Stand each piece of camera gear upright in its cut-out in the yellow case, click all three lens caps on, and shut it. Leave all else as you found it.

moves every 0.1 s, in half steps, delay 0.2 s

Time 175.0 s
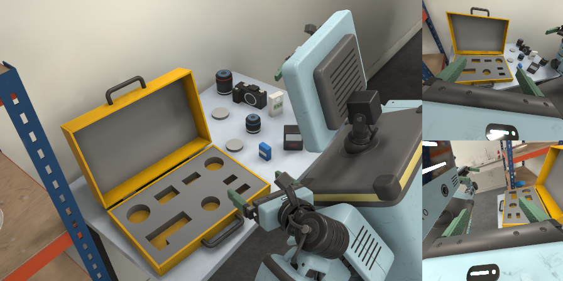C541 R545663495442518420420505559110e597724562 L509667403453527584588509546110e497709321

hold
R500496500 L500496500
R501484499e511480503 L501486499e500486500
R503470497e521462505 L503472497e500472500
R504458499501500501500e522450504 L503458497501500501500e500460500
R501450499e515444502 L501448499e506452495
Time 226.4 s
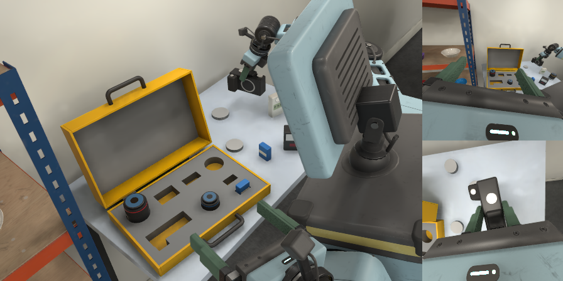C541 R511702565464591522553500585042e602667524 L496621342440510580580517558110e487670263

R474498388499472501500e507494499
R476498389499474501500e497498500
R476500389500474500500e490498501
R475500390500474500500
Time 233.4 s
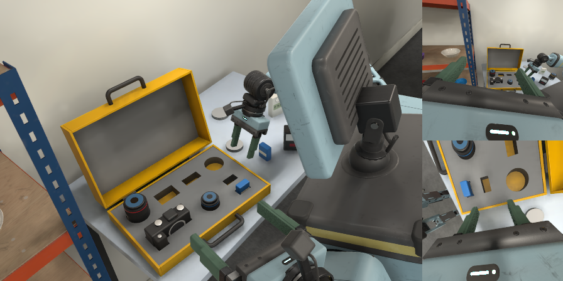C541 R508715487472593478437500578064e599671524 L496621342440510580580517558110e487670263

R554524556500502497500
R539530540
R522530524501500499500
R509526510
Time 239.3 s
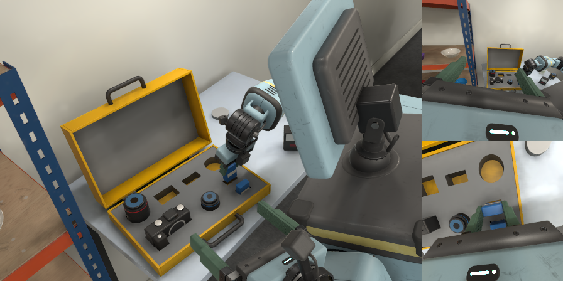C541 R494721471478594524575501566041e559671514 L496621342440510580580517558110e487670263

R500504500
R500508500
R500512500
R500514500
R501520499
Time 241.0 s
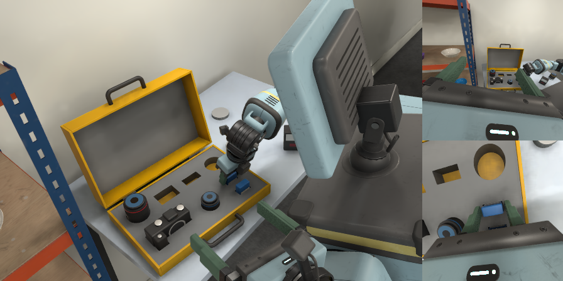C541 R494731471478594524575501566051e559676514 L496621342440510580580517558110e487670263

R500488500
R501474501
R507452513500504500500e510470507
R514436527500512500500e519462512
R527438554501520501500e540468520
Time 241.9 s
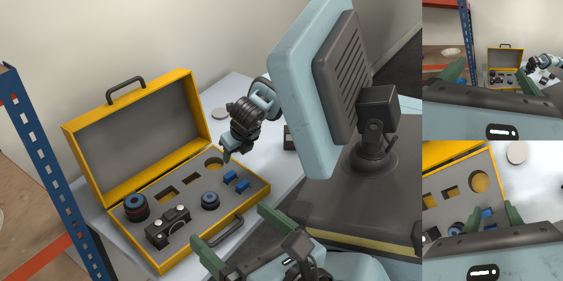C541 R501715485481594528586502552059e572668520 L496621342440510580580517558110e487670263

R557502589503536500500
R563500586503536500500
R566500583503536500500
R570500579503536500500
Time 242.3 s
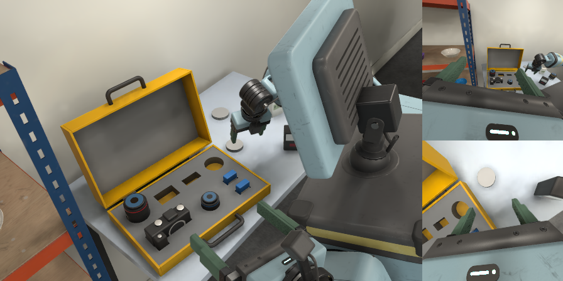C541 R513714504489593534596501528082e588668524 L496621342440510580580517558110e487670263

R573498577503536500500
R576498574503536500500
R578500573503534500500
R578500573503534500500
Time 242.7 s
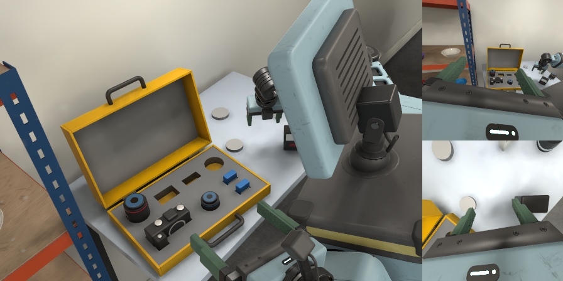C541 R528714522498593537600502501082e605670524 L496621342440510580580517558110e487670263

R578500573501536499500
R578500573503536497500
R576500571504534499500
R575500570503534500500
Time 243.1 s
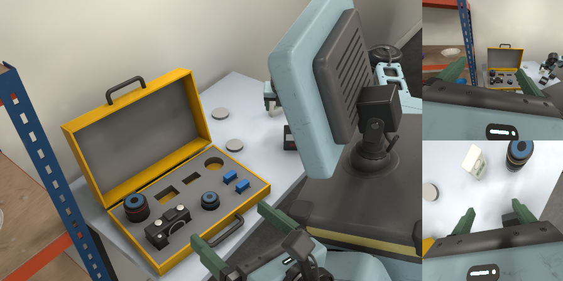C541 R545714537509592537597501474082e619670522 L496621342440510580580517558110e487670263

R575504567501534499500
R565508559503530497500
R555512550503524497500
R538516536501518499500
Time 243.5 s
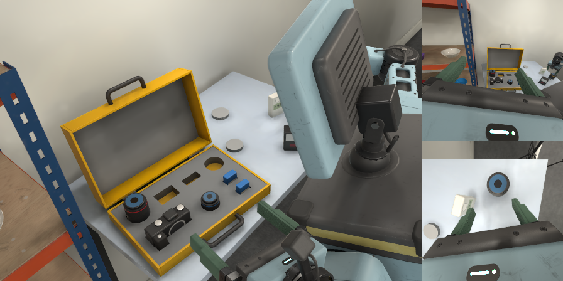C541 R562715552519592535587501451082e628670519 L496621342440510580580517558110e487670263

R525518521500512500500
R512516510
R503512503
R500506500
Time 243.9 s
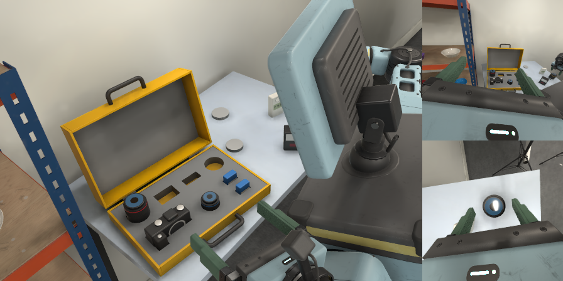C541 R569718559523591533580501440082e630671518 L496621342440510580580517558110e487670263

hold
R500500500
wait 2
R500508500500500500490
R499518499
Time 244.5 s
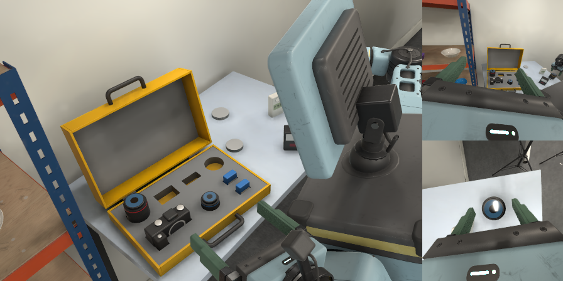C541 R569720559523591533580501441082e630671518 L496621342440510580580517558110e487670263

R497530500
R497536500503500500500
R500534500
R499526499
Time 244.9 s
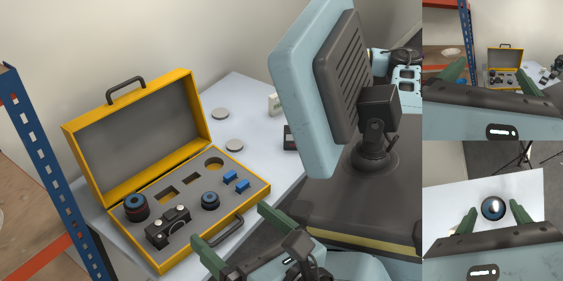C541 R569724559523591533580501440072e630671518 L496621342440510580580517558110e487670263

R499516499
R500508500
hold
hold
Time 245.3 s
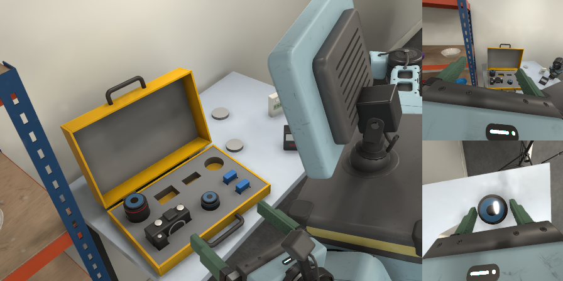C541 R569729559523591534580502441072e630672518 L496621342440510580580517558110e487670263

R500500500500500500460
R500502500500500500460
R499502501500500500460
R500502500500500500490
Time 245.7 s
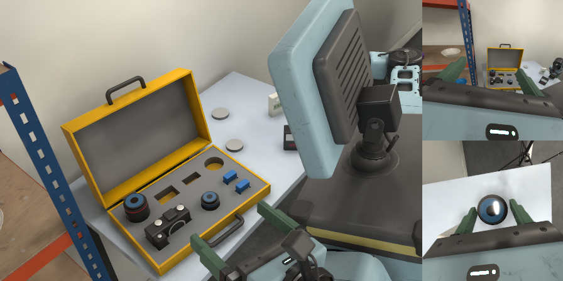C541 R569729559523591534580502441063e630672518 L496621342440510580580517558110e487670263

R500502500500500500490
R500502500500500500490
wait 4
R500490500
R499474499
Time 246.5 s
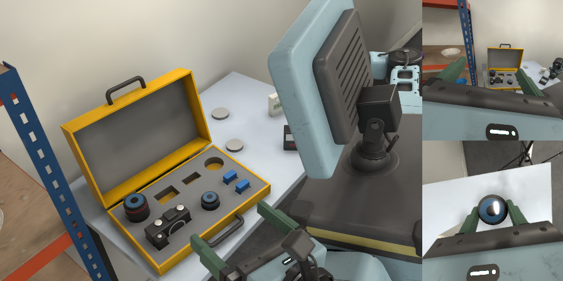C541 R569729559523591534580502440060e630672518 L496621342440510580580517558110e487670263

R490448493500496500500
R478430485500490500500
R457430468500482500500
R438442454500474500500
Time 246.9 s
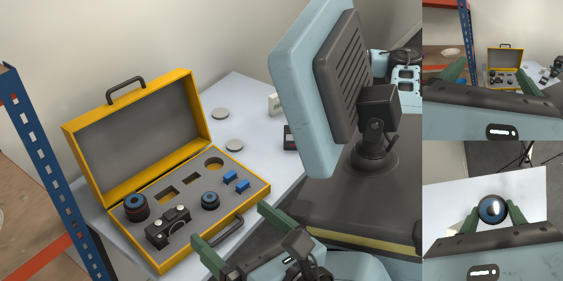C541 R567720558522591535582502443060e629671518 L496621342440510580580517558110e487670263

R427464445500468500500
R420482440500466500500
R419494439500464500500
R421500437499464499500
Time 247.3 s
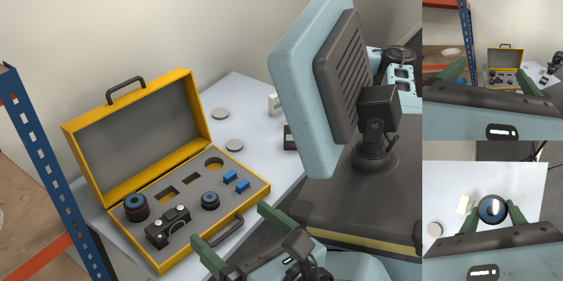C541 R552711546514591539593502463060e621671521 L496621342440510580580517558110e487670263

R421500437500466500500e440498512
R418500437500466500500e439496510
R418498437500464500500
R419500436500464500500
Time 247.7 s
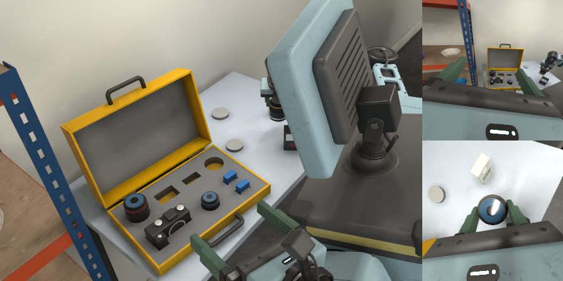C541 R534711533503591542599501489060e608671524 L496621342440510580580517558110e487670263

R421500437500464500500
R421500437499464501500
R421500437499464501500
R419500436500464500500e427496491
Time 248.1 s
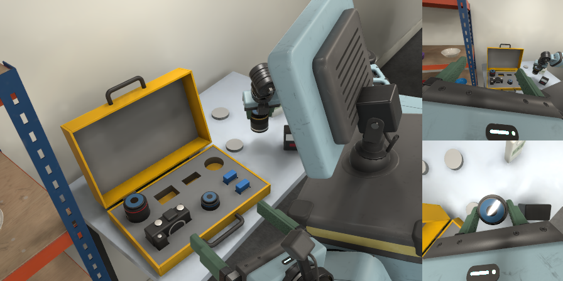C541 R517711519492591541599501516060e592672524 L496621342440510580580517558110e487670263

R419498436500464500500e426494487
R419498436500466500500e427498483
R421500437501466501500e430500480
R423506437501466501500e434502479
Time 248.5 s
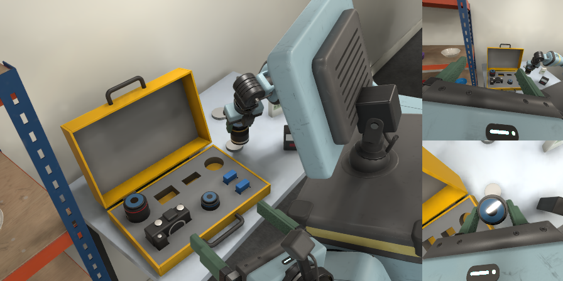C541 R499711505482591537591501542060e576671521 L496621342440510580580517558110e487670263

R432512443500468500500e443506479
R444516454500474500500e454506480
R463522469499482501500
R478524482499490501500
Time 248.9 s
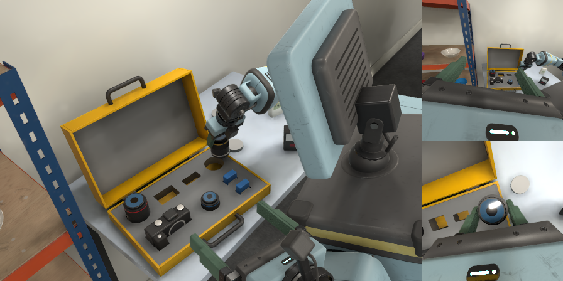C541 R484713493474591533579501562060e563672517 L496621342440510580580517558110e487670263

R490520493
R497510497
R500504500
R501502499
